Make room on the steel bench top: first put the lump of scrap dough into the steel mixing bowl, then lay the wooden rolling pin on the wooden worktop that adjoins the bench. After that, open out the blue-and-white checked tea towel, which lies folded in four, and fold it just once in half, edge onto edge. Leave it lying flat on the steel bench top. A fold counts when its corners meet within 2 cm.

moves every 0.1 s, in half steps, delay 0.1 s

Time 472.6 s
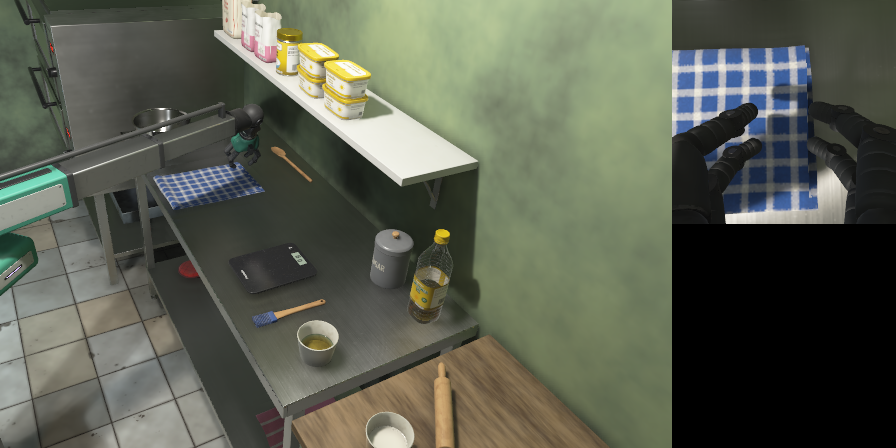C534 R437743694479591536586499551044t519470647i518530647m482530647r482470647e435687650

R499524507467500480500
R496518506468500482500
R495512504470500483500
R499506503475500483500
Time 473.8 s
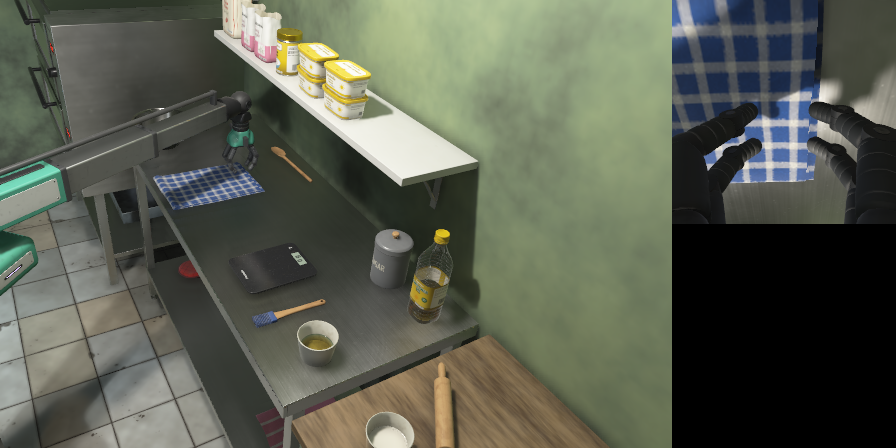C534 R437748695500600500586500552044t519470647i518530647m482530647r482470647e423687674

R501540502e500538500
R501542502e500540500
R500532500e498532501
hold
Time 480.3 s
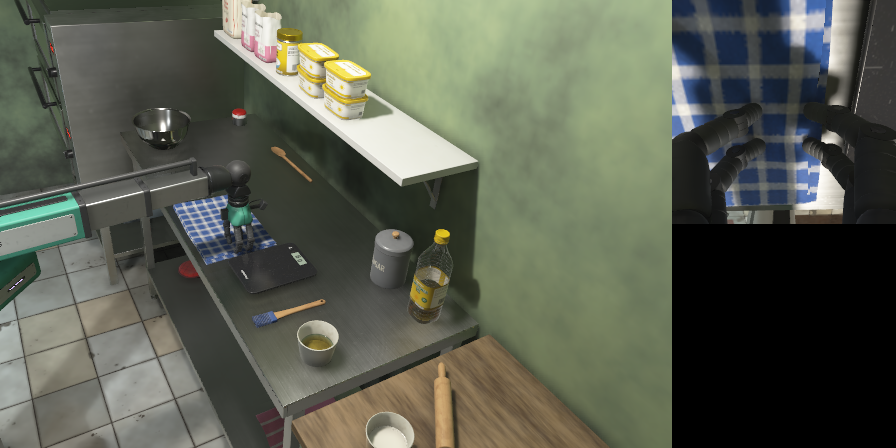C534 R450757589500600500552500414035t519474646i518525645m482525646r482474646e430696575

Rt500505499i500494499m500492498r500508498
Rt500506499i500492499m500491498r500509498
Ri500494500m500494499
R500502500t500502500i500498501m500498501r500502500
Ri500500501m500501501r500499501
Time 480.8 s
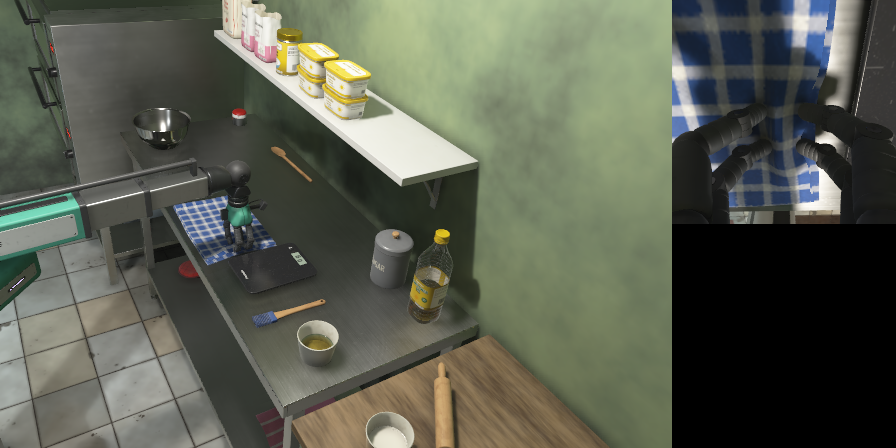C534 R450757589500600500552500414026t519478645i518520644m482518644r482481644e430696575

Rt500500501i500501501m500502501
Rr500498501
Ri500502501
Rm500502501r500498501
hold
R500504500m500503501
R500506500t500499500i500502502r500498501
hold
Rt500499501
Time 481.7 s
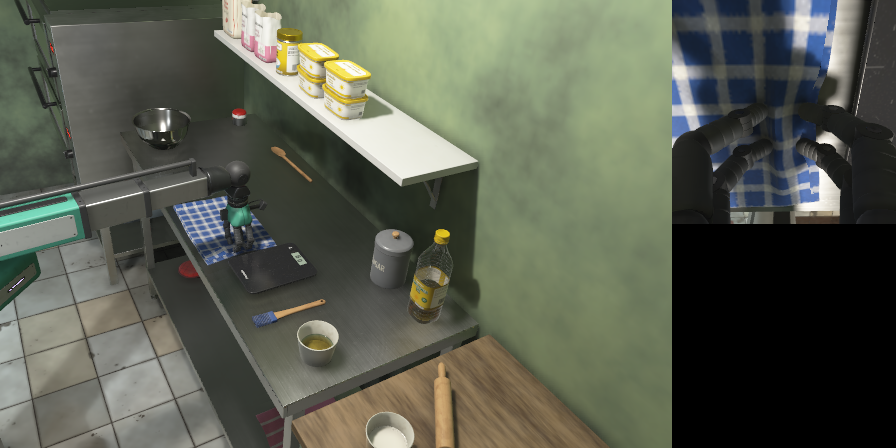C534 R450757589501600501552500414026t519478645i518520644m482519645r482481645e430696575

Rm500503502
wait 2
Rt500501500i500499501m500500501r500500501
Rt500506499i500493500m500494499r500507499
Rt500511497i500486497m500487496r500514496
Rt500512497i500483496m500484495r500516495
Rt500511497i500486496
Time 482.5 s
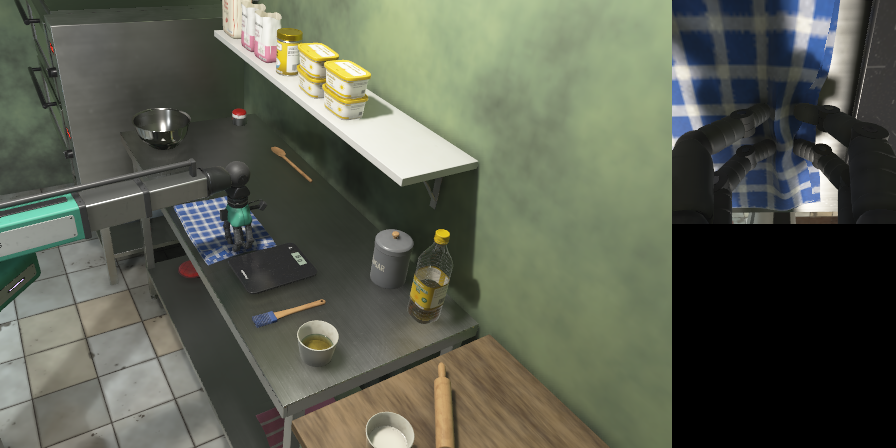C534 R450758590500600501552501414014t519483644i518513643m482512643r482487643e430697574

Rt500508498i500491497m500491497r500510496
Rt500506499i500493498m500490497r500511497
Rt500506499
Ri500493498m500490497r500511496
Rt500507498i500492497m500489496r500512495
R500500504491500495500m500488496
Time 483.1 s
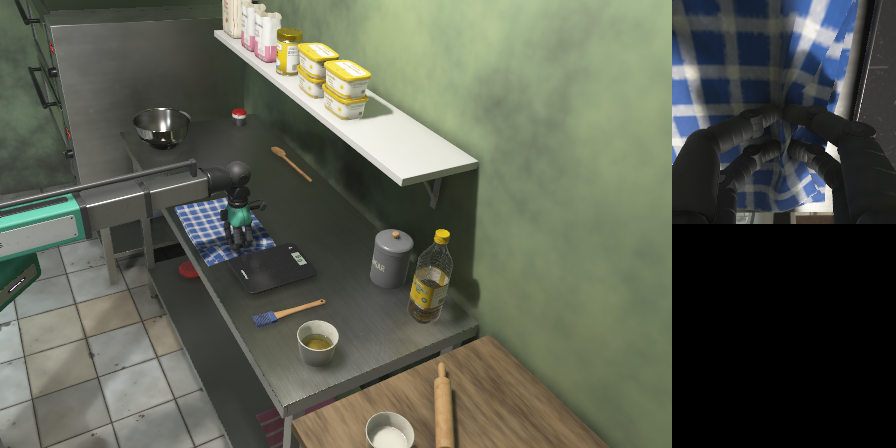C534 R450758590500600500552501414000t519490643i518506642m482508643r482491643e430697575

R497500508482500489500i500491497r500513495
R495496513473500484500t500507498
R492490517468500484500t500507498m500488495r500513495
R490484518468500482500t500508497i500490496m500487494r500514494
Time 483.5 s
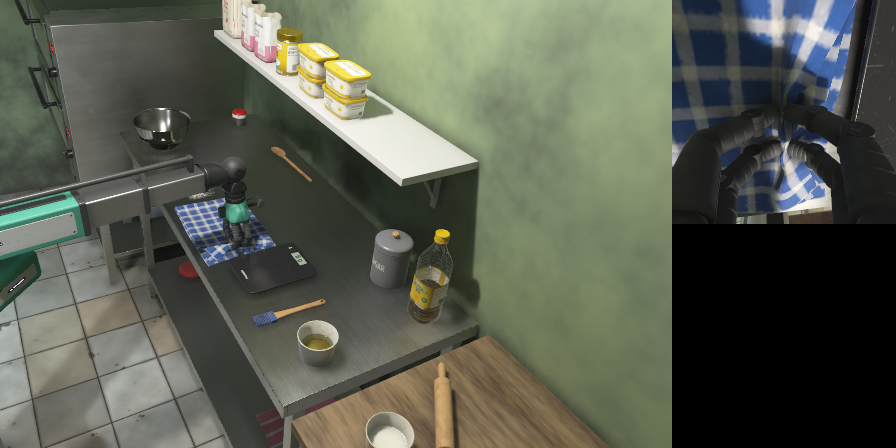C534 R449757591507599489551487415000t519491644i518506642m482508643r482491644e426697582

R490478518467500480500i500489496m500486494
R488472517467500480500t500509496
R490468518468500482500r500515494
R491466515470500483500i500489495
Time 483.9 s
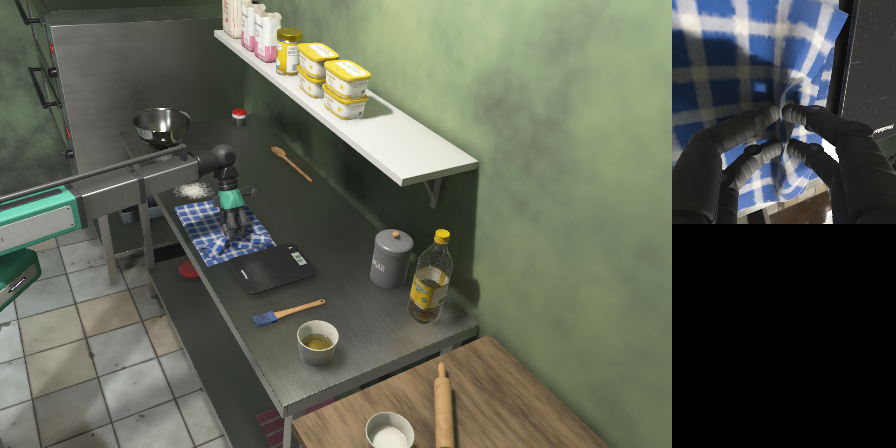C534 R448753594521591465547459422000t519490644i518506643m482508644r482491644e417697598

R492468512476500485500
R494478507484500490500t500510496m500485493
R499490503
Ri500488495r500515493
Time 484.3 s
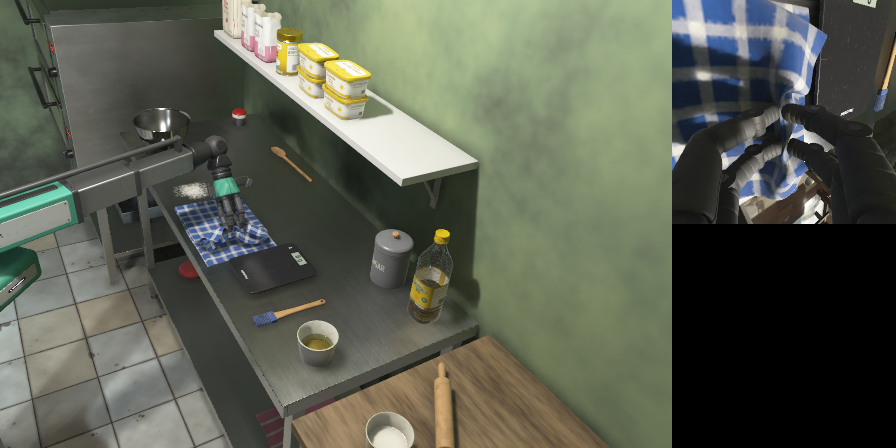C534 R446746596531580449542441431000t519491645i518506643m482508644r482492644e411697608

hold
Rm500484493
R500500500
hold
